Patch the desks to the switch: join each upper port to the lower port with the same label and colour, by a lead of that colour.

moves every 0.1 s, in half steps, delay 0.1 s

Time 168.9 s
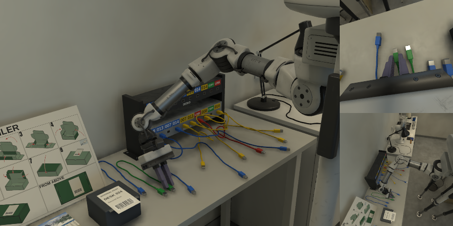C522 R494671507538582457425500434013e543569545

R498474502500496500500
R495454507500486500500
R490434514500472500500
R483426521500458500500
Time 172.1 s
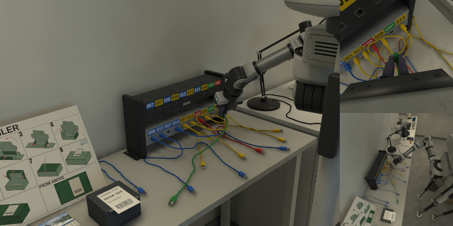C522 R550645601477582552591499541013e637552542

R510514547500450500500e513500492
R494512546502462500500e495512507
R482510538502478500500e490524514
R478508528500490500500e483522517
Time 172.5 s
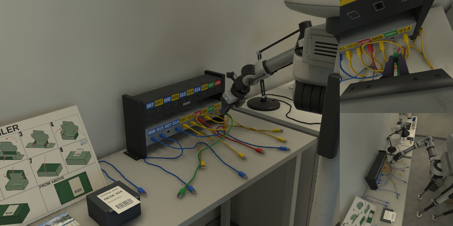C522 R550647610463582544577500564013e638555543

R481506521500496500500
R486504515
R492502510
R495500505
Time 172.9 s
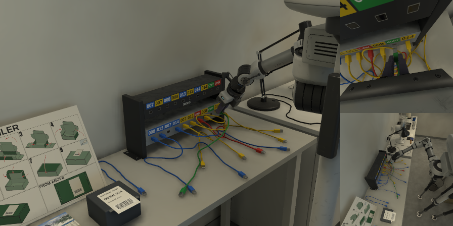C522 R547648614462582543575500566013e635557545

hold
hold
hold
hold
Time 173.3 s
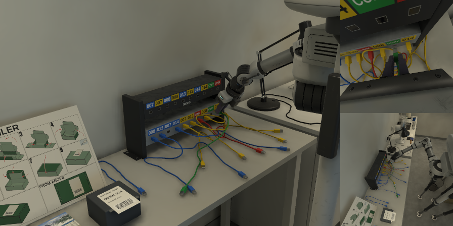C522 R546648614463582543575500566013e634557545

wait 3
R495502507
R490506512
R490510510500498500500
R495512507
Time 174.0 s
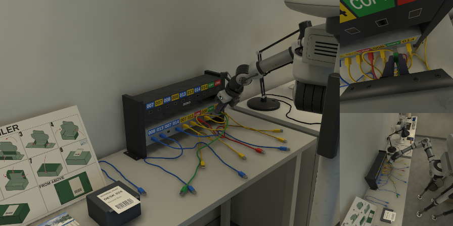C522 R545650616462582543575500566013e633558547

R499514504
R498516500498498502500
R500514498
R503512495
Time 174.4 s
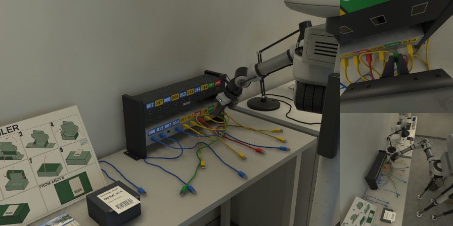C522 R544652616461582542574501567013e632561547

R505508495
R504506497
hold
hold
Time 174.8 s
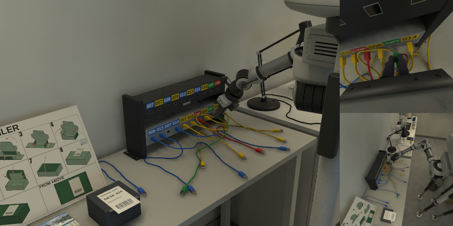C522 R545654616461582542574501567013e633561547

hold
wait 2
R496500501500500498500
R494498503
R495498505
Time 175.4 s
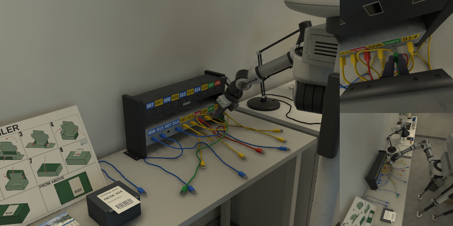C522 R545654616462582542574500567013e632561547

R497500505
R497500505
R497500505
R495500505
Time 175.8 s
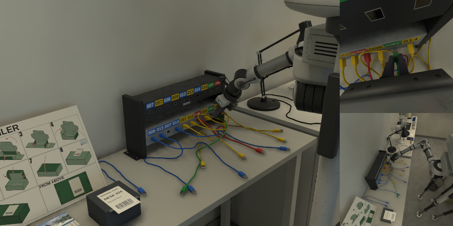C522 R544654617462582542574500567013e631561548

R493500505
R493500507
R493500507
R495500505
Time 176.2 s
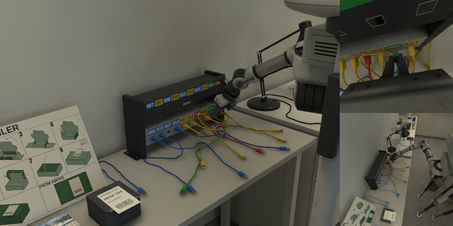C522 R543654618462583542574501567013e630562549

hold
hold
R492500510
R485500517
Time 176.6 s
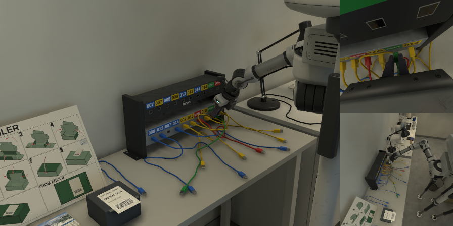C522 R542654619462583542574500567013e629562549

R483500519
R481500521
R485498517
R485498517
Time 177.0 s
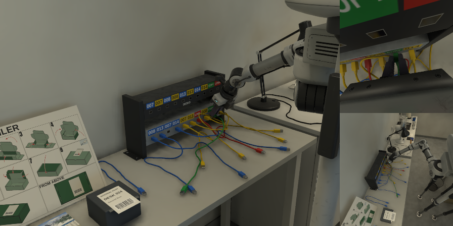C522 R541654620463584540575501567013e627563550

hold
hold
R490498510
R495498505
R498498500
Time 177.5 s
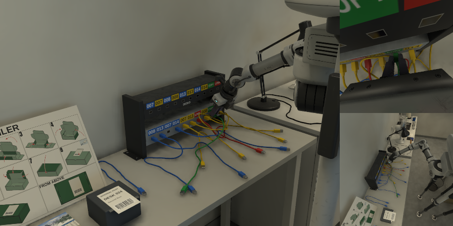C522 R541654620463583541575500567013e628562550

R498498498
R498498498
hold
hold
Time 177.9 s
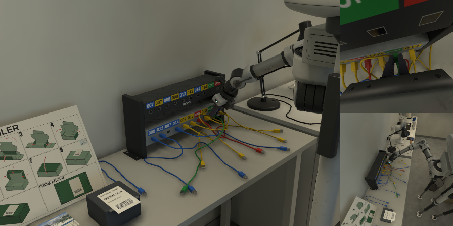C522 R541654620462583542575500567013e628562550

R500498498500500502511
hold
hold
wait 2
R500500502
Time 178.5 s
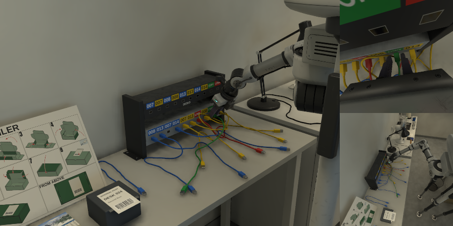C522 R541654619462582542575501567024e628562549

R504494497
R510482488
R523464468
R533450444500502500500
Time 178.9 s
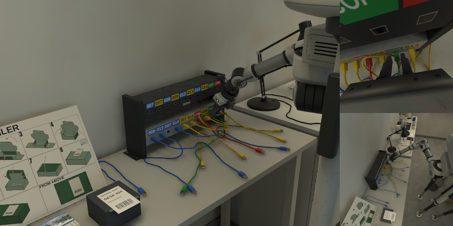C522 R543651618462582542575501567024e632559547

R530450426500514498500
R515462412498530498500
R495474414498544500500e516490487
R480482422500552502500e492512510
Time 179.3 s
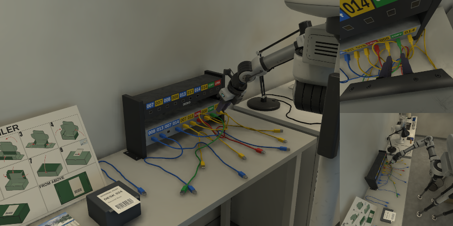C522 R548642601469583547584500554024e638551541

R470488430502556500500e462516529
R464494435500556500500
R460498436500558500500
R457498437500558500500
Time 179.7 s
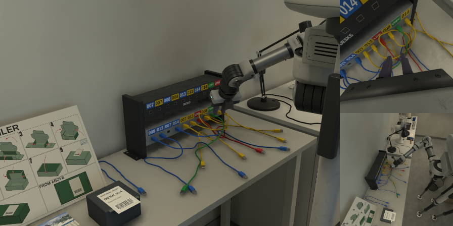C522 R541639586490582556599501516024e626554548

R453500437500558500500
R453500439500558500500
R453502439500558500500
R451504439500558500500
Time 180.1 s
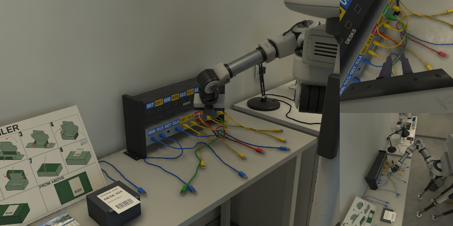C522 R531639573515582555596500473024e602560557

R449504440500560500500e377504507
R449502440500560500500e377474493
R449502440500560500500e383472484
R447504438500560500500e393492480
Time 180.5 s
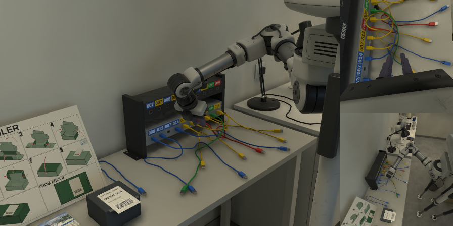C522 R521640560538582543576500435024e576558556

R447504438500560502500e404496476
R447506438500562502500e414500474
R447504440498562502500e427508476
R447506438498562500500e430508474
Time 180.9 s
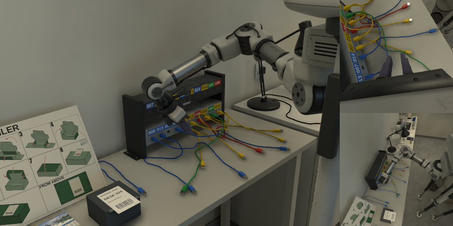C522 R509641547553582523538501408024e557558551

R447508438500562500500e439512474
R445508439500562502500e450522480
R445512439498562502500
R447512438498562500500
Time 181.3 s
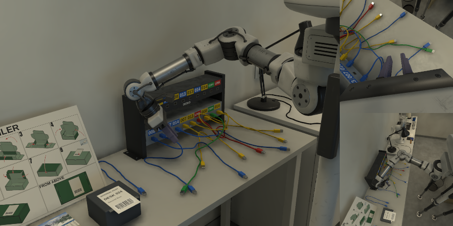C522 R497642533557582496493500400024e546563546

R447516440500562500500
R447518440500562500500
R447520438500562502500
R445524441500562502500
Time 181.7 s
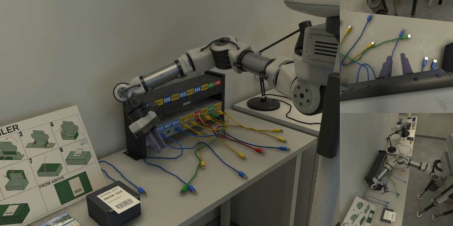C522 R486646520550582470448500414024e541569544

R445534441498556500500
R445546441498544500500e484546491
R457550449500530500500
R470546467
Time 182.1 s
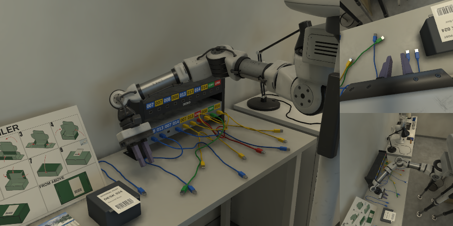C522 R473655506535582454419500441024e537578542

R483538483500504502500
R492532491
R497526496
R498518498
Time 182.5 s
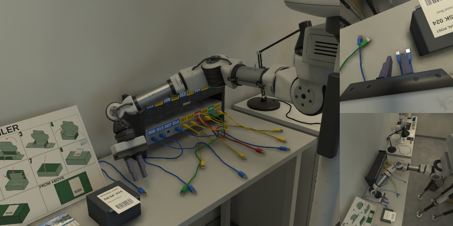C522 R471662503533582453418500442024e535582539

R500510500
R500504500
hold
hold
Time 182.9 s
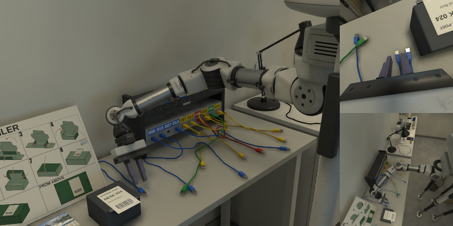C522 R470664503533582453418500442024e534583539

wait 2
R500504500
R500512500
R500520498
R500524498
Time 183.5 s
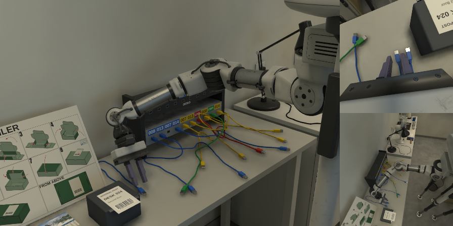C522 R470666503533582453418500442024e534584539

R500524500
R500520500
R498514500
R498508500
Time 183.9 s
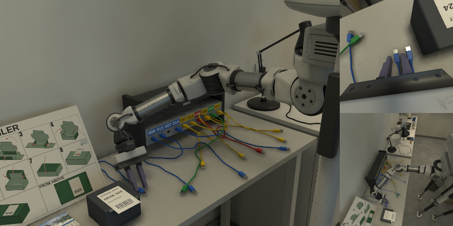C522 R470670503533582453418500442024e533587538

R500504502
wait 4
R500500500500500500476
hold
hold
hold
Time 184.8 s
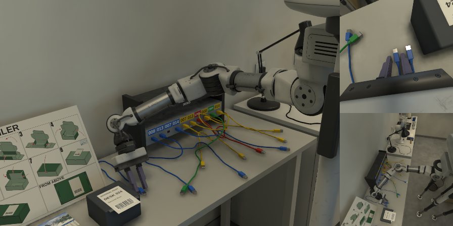C522 R470671503533582453418500442024e533587538

hold
hold
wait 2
R500490500500498500500
R498474500500496502500
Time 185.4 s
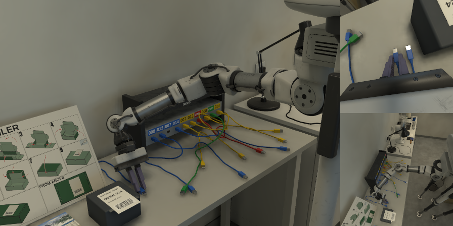C522 R470671503533582453418500442013e533587538

R494456501502486510500
R488444502505472519500
R482440503507460529500
R479444506508452533500
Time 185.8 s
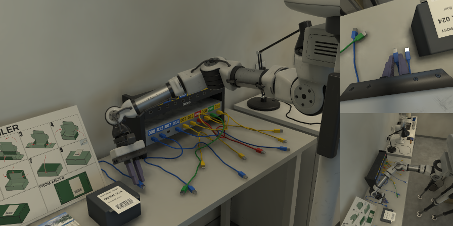C522 R468661504531586460428494431013e534578539

R477450508508446533500
R477456510510444533500
R477462510511444531500
R478466512511444529500
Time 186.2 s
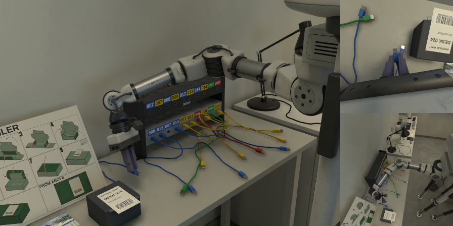C522 R464650506520595477464485408013e536569540

R478470512513444528500
R478476514515442526500
R481478520514442524500
R484482523516442522500
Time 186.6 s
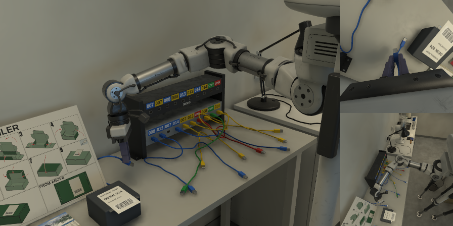C522 R459644509507599493509492401013e538563541

R491486530518440519500
R500490535519440517500
R512492545519440515500
R526494554520440511500
